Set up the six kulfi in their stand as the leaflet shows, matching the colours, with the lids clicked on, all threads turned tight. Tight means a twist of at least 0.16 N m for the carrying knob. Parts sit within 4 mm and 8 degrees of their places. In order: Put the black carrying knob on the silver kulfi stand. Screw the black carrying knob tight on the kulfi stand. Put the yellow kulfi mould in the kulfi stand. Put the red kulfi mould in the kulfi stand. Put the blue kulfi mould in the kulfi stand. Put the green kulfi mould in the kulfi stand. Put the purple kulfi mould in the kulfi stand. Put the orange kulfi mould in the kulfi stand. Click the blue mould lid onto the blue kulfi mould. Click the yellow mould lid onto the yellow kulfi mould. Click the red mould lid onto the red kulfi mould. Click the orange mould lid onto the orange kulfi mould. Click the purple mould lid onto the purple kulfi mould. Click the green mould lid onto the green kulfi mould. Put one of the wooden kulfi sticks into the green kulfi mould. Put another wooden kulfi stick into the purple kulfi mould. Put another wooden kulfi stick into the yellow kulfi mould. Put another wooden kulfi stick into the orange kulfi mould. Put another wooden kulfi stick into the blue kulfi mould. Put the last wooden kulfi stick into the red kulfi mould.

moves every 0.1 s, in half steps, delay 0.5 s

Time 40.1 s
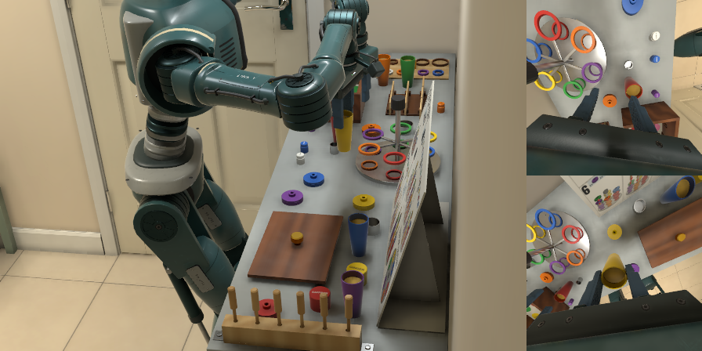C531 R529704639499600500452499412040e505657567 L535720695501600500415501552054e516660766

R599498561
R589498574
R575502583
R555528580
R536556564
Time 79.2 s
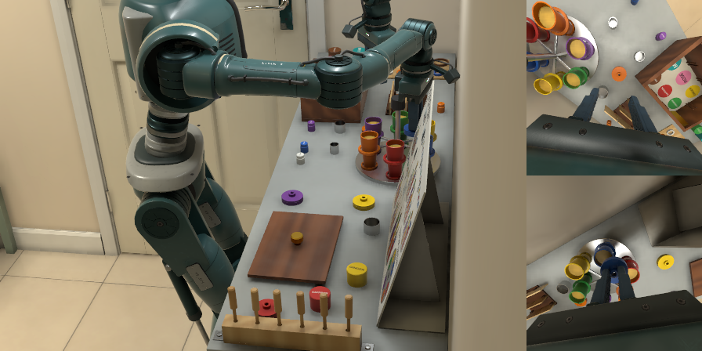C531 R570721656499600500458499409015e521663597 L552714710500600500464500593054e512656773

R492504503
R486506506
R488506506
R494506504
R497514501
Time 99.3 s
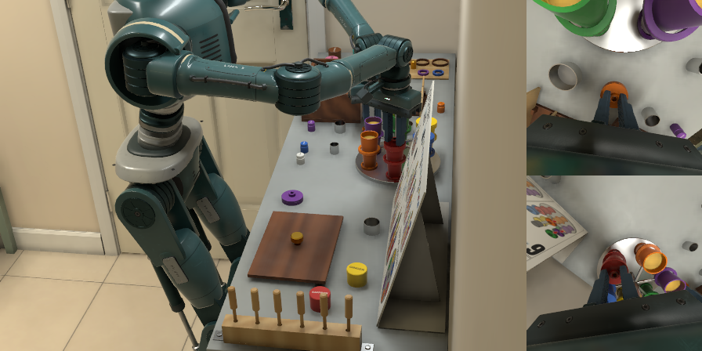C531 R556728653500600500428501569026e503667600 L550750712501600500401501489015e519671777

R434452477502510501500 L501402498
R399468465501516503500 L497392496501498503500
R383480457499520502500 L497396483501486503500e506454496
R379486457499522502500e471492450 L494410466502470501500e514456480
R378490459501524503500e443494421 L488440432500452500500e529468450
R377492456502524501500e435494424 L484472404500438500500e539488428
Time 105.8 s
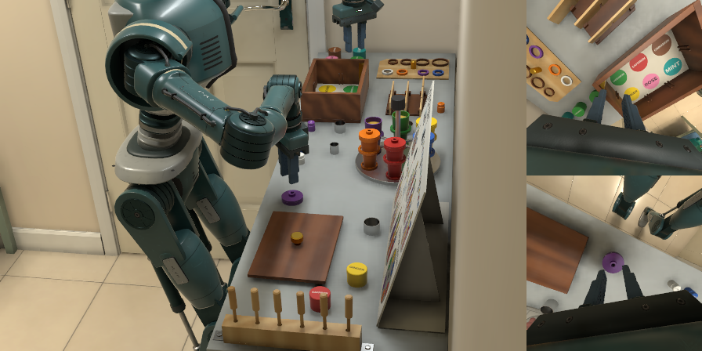C531 R497739639500600500456500590029e479674566 L545722777500600499410500457029e479662810

L500538500
hold
hold
hold
hold
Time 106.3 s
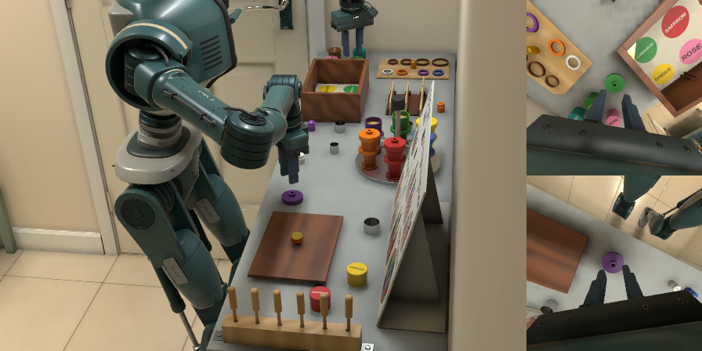C531 R497739639500600500456500590029e479674566 L545736796500600500407500464029e474663812

R503512499
R505526498
R505536498e501512503
R503538499e502512505
R500534500
R500528500
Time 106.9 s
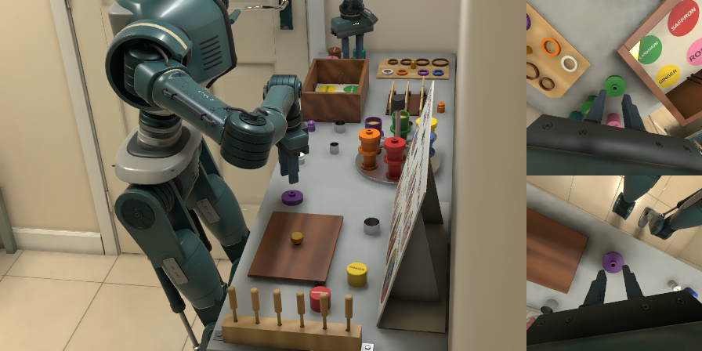C531 R497739639500600500456500590029e479674566 L545739796500600500407500464029e475664811

R500518500
R500510500
hold
hold
R500500500500500500471
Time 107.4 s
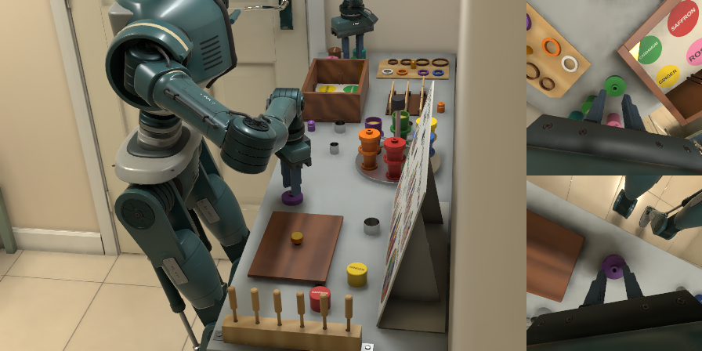C531 R497747639500600500456500590029e479677567 L545739796500600500407500464029e475664811

hold
R500502500
hold
hold
hold
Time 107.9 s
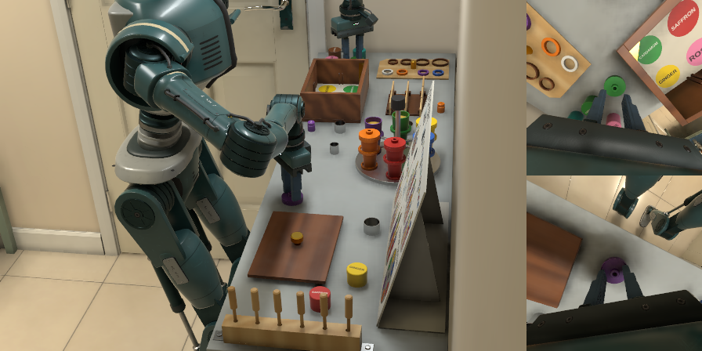C531 R498750638500600500456500590029e479679567 L545739796500600500407500464029e475664811

R500466500
R500426500
R503396499 L500500500
R505390503
R522408519497504501500e527450518
R541434540497510501500e547462541
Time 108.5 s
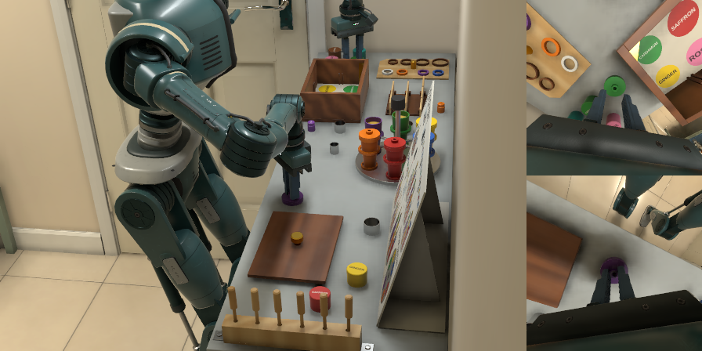C531 R498750638500600500456500590014e479679567 L545739796500600500407500464029e475664811

R567458564500516500500e563472564
R584476579500522500500e568484580
R591484586500526500500e566492592
R591488588501528498500
R593492587501528498500
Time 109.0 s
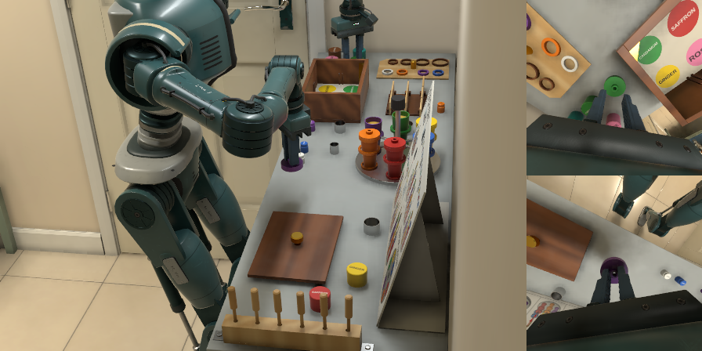C531 R499726640500600500457500590014e481667567 L545739795500600500407500464029e475663811

R593494587499526497500
R593502587499524497500
R587514582501522498500
R564532560501516498500
R539542534502508496500
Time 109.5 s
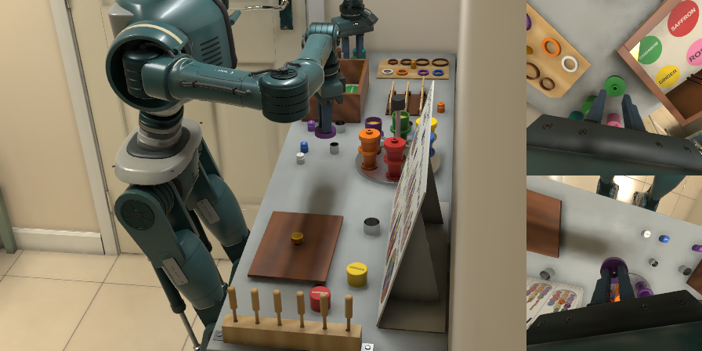C531 R520719660499600500476500597014e498663588 L545739795500600500407500464029e474664812

R520530514
R507514503501502498500
hold
hold
R508500497 L499514502e507486499
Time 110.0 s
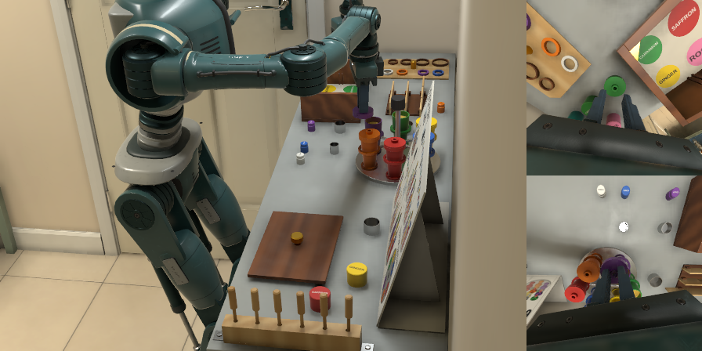C531 R542721681498600500496500600014e506664615 L545739796500600500407500464029e474664812

R515500496 L497528501
R513502500 L497536501
R506508501 L497540501
R503512499 L499534502
R501520498 L500528500
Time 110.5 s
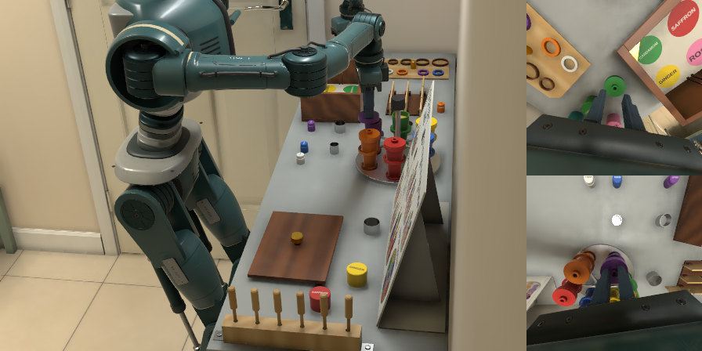C531 R545725683500600500498500600014e506667618 L545739795500600500407500464029e474664812

R500524500 L500518500
R500524500 L500510500
R498524499
hold
L502502501500500500471
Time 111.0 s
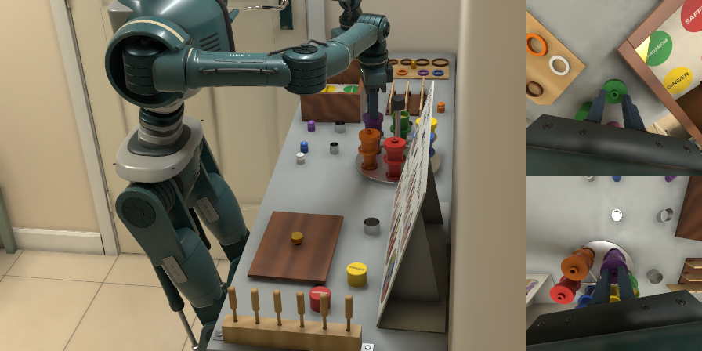C531 R547726683500600500498500600014e506666619 L545748796500600500407500464029e477663811

hold
L502502501
hold
hold
hold
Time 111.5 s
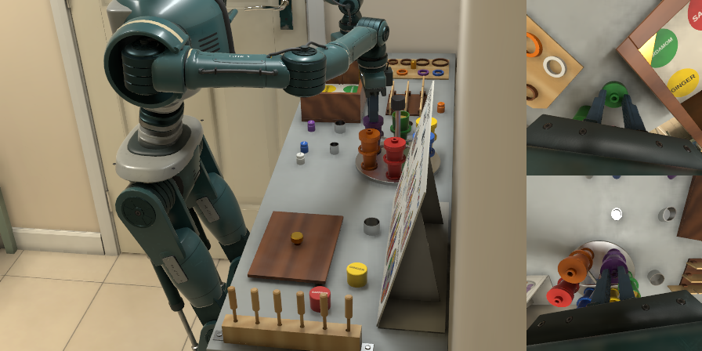C531 R547728683501600500498500600014e506667620 L545750796500600500407501464029e478664810

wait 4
L503504499
hold
hold
R498512499
R498504499499500502515
R500502500
R500502500
hold
hold
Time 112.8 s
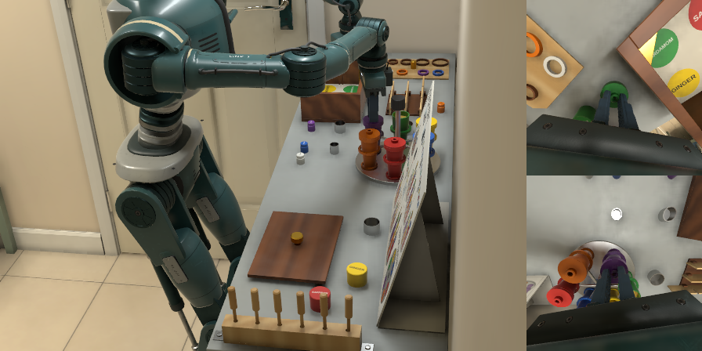C531 R547728683501600500498500600014e506667620 L545750796501600500407501464015e478664810

hold
R494480495 L502466501
R483458485 L502428501
R456448467 L500398500
R429458450 L501392494
R416468439 L505408471499500502500
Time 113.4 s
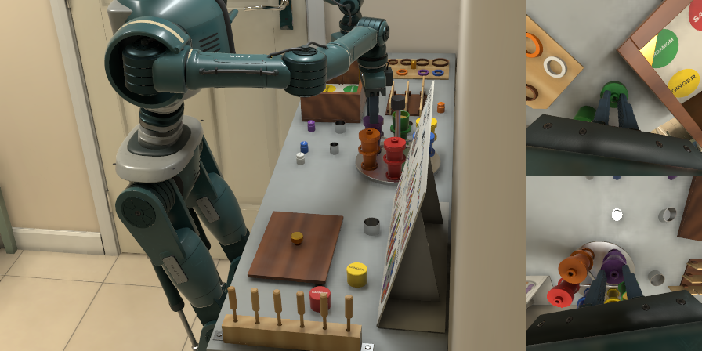C531 R547728683500600500498500600029e506667620 L545750796501600500407501464015e478664810

R417478438 L511436445
R431486449 L518466413
R450490465 L523484389
R473494482 L522496377
L523500375
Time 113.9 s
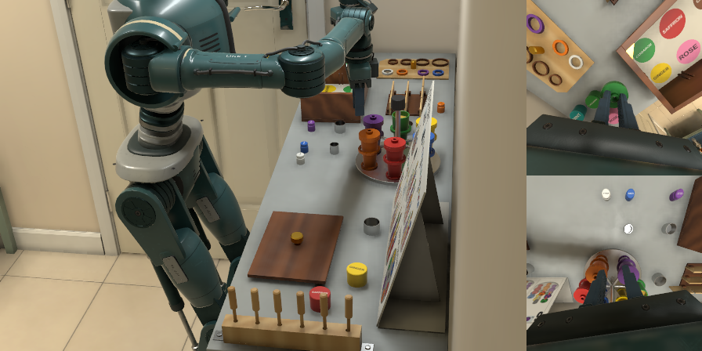C531 R536718675501600500498500600029e505662609 L545729795501600500407501464015e473662812

L523502375
L524500376e582494455
L524500376e582490446
L524498376e581494437
L522502377e579500429
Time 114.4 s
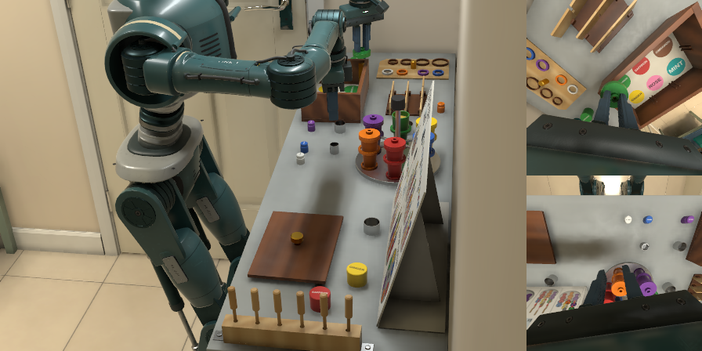C531 R523715665501600500498500600029e500660593 L550722768500600500407500464015e484662808

L523500378
L523498375
L523500375
L523502378
L521506383
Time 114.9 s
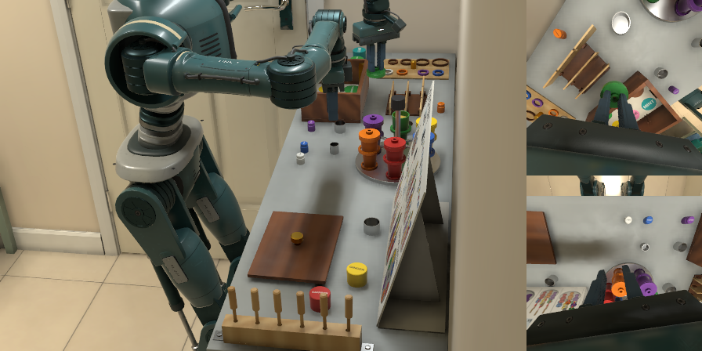C531 R523715665500600500498500600029e500660593 L556722735500600500407500464015e506661794

L516514408
L512522439
L508518470
hold
hold
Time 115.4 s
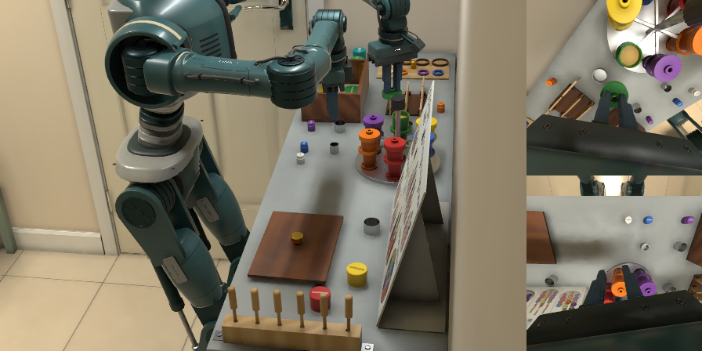C531 R523715665501600500498500600029e500660593 L562722702499600500407500464015e524662770

hold
hold
hold
L498498499
hold
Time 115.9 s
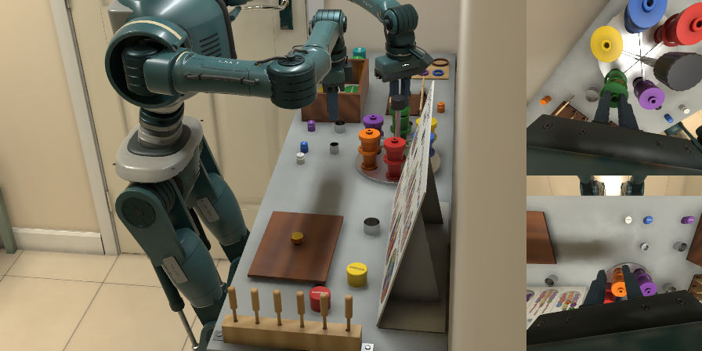C531 R523715665501600500498500600029e500660593 L564725691500600500407500464015e529665757

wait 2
L501502494
L503502488
L503504488
L501506494
L499512497
L500520500
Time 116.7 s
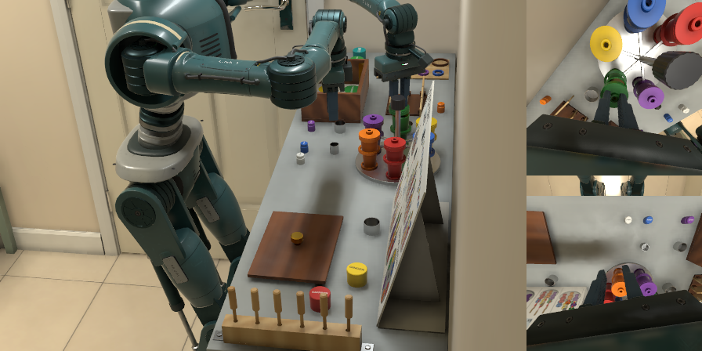C531 R523715665500600500498500600029e500660593 L563725691500600500407500464015e528664757

L500526500
L498534504
L499524502
hold
R503502499
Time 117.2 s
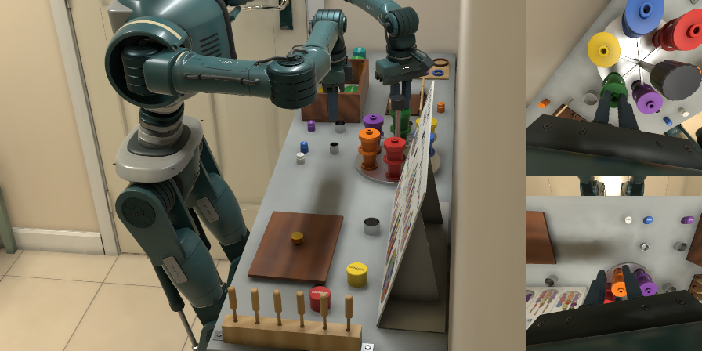C531 R523715665501600500498500600029e500660593 L564726688501600500407500464015e529665755

hold
L499522502
L499512502
L499504502502500501514
L499502502
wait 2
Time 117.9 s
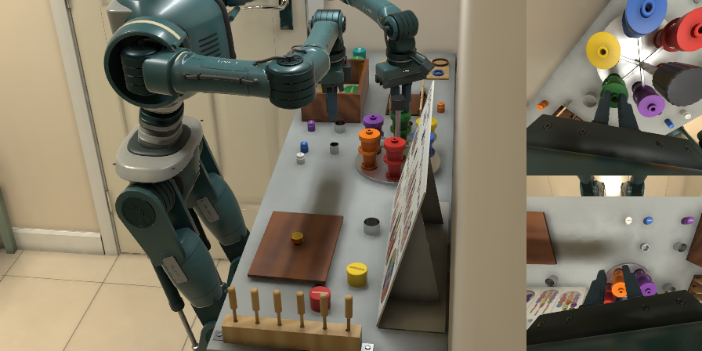C531 R522715665501600500498500600029e500660593 L564728688501600500407501464015e529666755

hold
hold
L501480507
L504460520
L510458547
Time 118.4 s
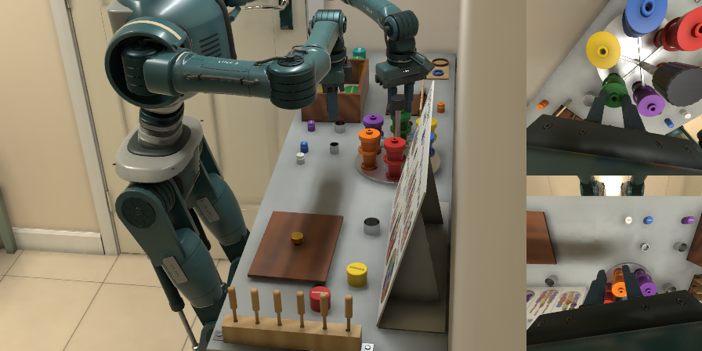C531 R523715665501600500498500600029e500660593 L564728688501600500407501464029e529666755

L515476574e485480555
L517490575
L512498557
L505500531
hold
hold
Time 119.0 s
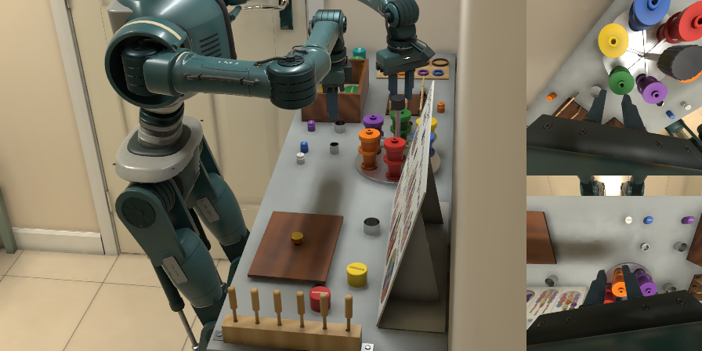C531 R523715665501600500498500600029e500660593 L565721695501600501407501464029e528663759

hold
B500501505
B501505519
B501510537
B501513551
B501514556
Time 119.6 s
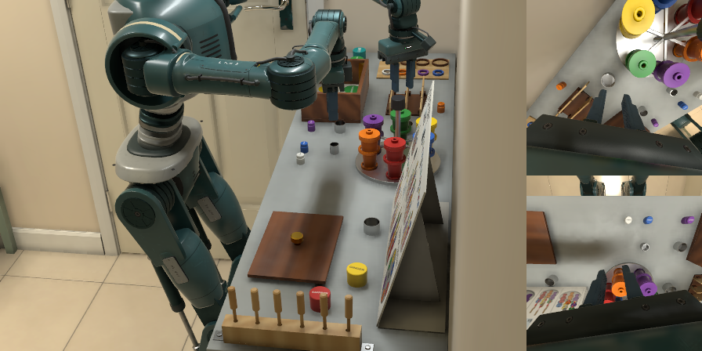C531 R523715665501600500498500600029e500660593 L568721706500600500407501464029e525662768

L500500500 B501513551
B501510538
B500505519
hold
L499498497500500500500
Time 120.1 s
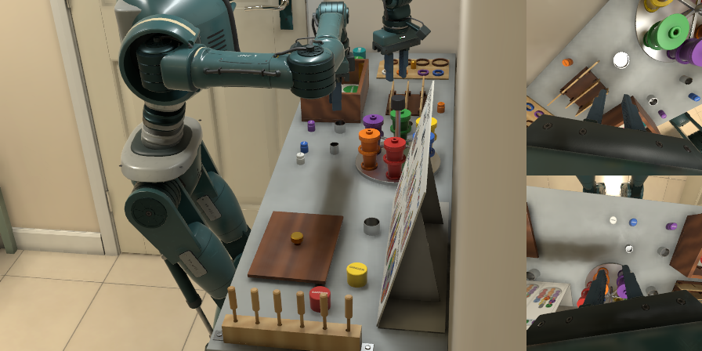C531 R525715680500600500487500599029e509660604 L565721726500600501412501453029e518662779

hold
hold
R494500466
R488502428
R485502397
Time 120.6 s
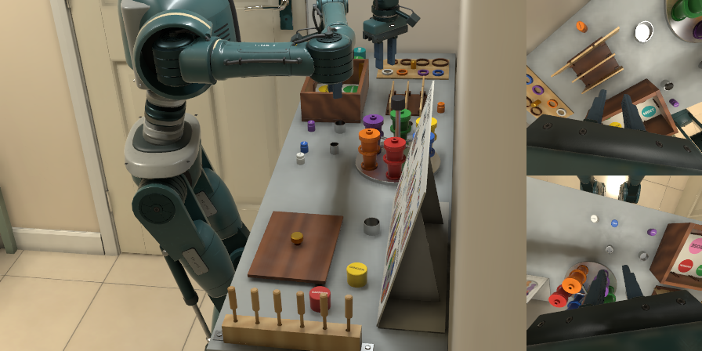C531 R526715693501600500478500597029e519660618 L562721741500600500416501445029e507662793

R482504385
R480504381499498502500
R481504379499498502497
R481502378
R481504378
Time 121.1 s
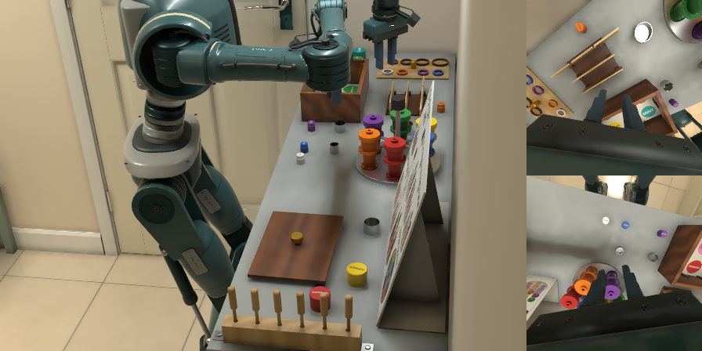C531 R525715682501600500478500597029e517660610 L562721741500600500416500445029e507662793

R481504379500498500500
R481504379
R482502380
R483502379497498501500
R482504380
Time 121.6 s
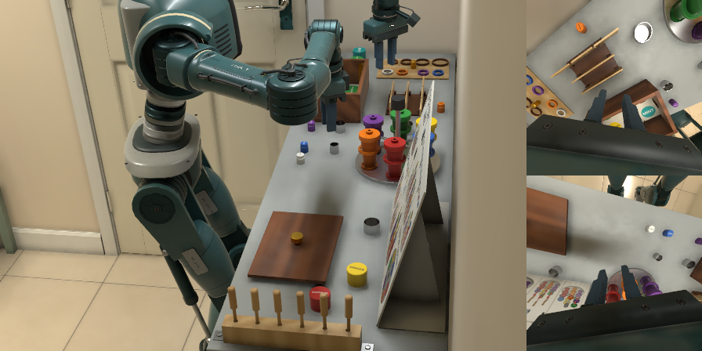C531 R519716650501600500477500597026e500662581 L562721741500600500416500445029e507662793

R482504380
R483504379498498499500
R483504379
R483504379
R483502379e424502501 Le502500501
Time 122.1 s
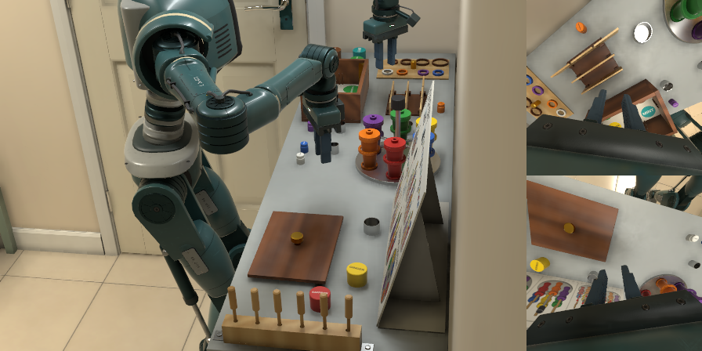C531 R514717618500600500475500597026e469662560 L562721741500600500416500445029e507662793

R484502377500498500500e437502503
R483504379e450502502
R481504378498498499500e462498504
R481504378e474500503
R483504379497498501500e487500500
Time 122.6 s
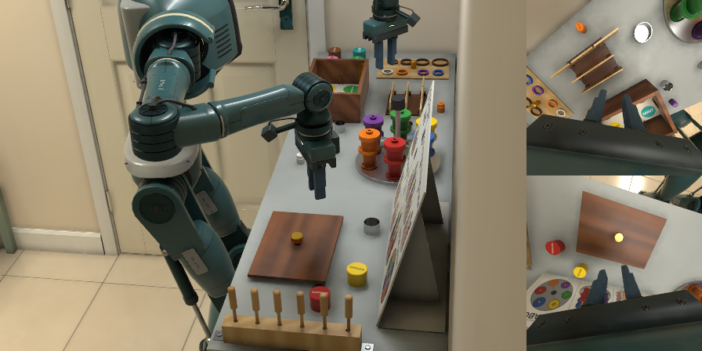C531 R509718585500600500474500597026e441661556 L562721741500600500416500445029e507662793

R483504379e496500500
R483502379e505500498
R483502383e514502498
R487502403
R492502429
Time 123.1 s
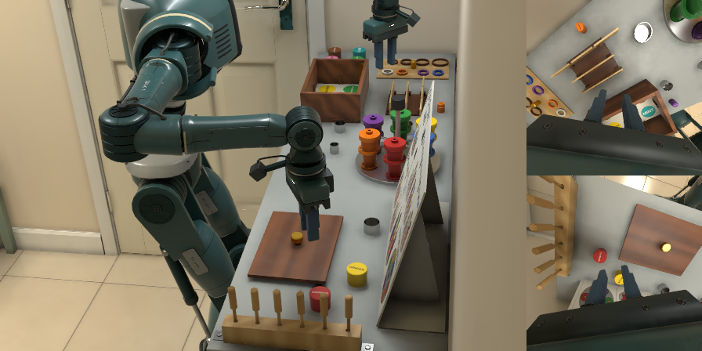C531 R503719553500600501473499596026e428661557 L562721741500600500416500445029e507661793

R498502463
R501500489
hold
R502500501498498499500
hold
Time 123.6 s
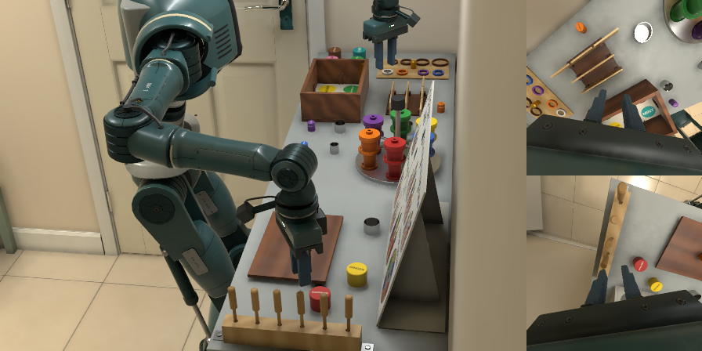C531 R498719524500600501473499596026e430662557 L562721741500600500416500445029e507661793

hold
R497512501
R495526502
R495536502
R497538501
